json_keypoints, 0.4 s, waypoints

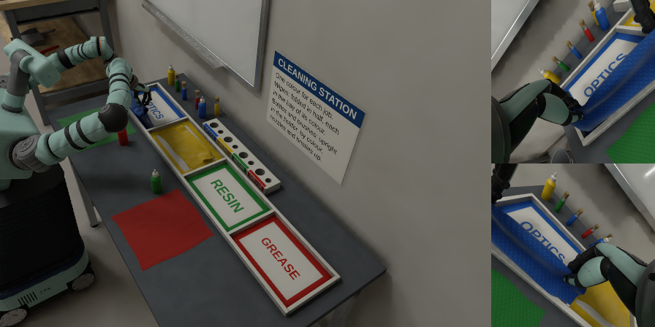R 615 -92 101, -11 4 -99, 99 -3 -11, 2, tips 12 32 105, 18 45 106, 4 47 105. L 622 84 101, -12 0 -99, -99 4 12, 0, tips 13 -31 105, 18 -43 106, 3 -42 105. Base. Camera 95 -1402 1066, 47 56 -68, 80 -60 7
{"right": {"points": [627.8, -96.2, 220.7, 603.9, -91.2, 102.7, 625.4, -91.9, 100.3], "thumb": [11.7, 31.7, 104.8], "index": [18.2, 44.6, 105.6], "middle": [3.7, 47.2, 105.2]}, "left": {"points": [635.4, 83.2, 220.5, 611.6, 83.9, 102.5, 631.4, 83.1, 100.2], "thumb": [12.6, -30.8, 104.7], "index": [17.6, -42.8, 105.6], "middle": [3.3, -42.3, 105.5]}, "base": [0.0, 0.0, 0.000]}

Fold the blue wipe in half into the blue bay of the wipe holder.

{"right": {"points": [602.9, -96.2, 219.8, 568.6, -91.1, 104.5, 588.2, -91.8, 100.4], "thumb": [12.5, 34.0, 104.2], "index": [17.9, 42.6, 105.6], "middle": [3.8, 46.1, 105.0]}, "left": {"points": [610.7, 83.0, 219.4, 575.5, 84.1, 104.2, 595.1, 83.3, 100.0], "thumb": [12.7, -33.8, 103.9], "index": [17.4, -41.1, 105.0], "middle": [3.4, -42.3, 105.1]}}
